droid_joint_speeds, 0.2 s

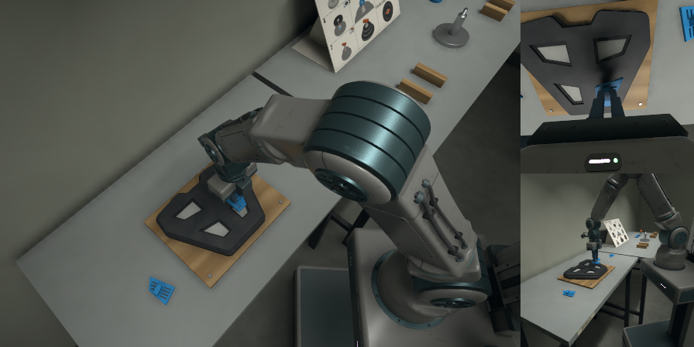R joints 3 30 -30 118 23 38 -9, 449 -198 88, -1 0 -100, -63 -78 0, 11. Torso joints 523. Base. Camera 367 167 843, 3 -49 -87, -100 -5 -1

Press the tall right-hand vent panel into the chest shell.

[0.00, 0.01, 0.00, 0.00, 0.00, 0.00, 0.00, 1.00, 0.000, 0.000, 0.000, 0.00]
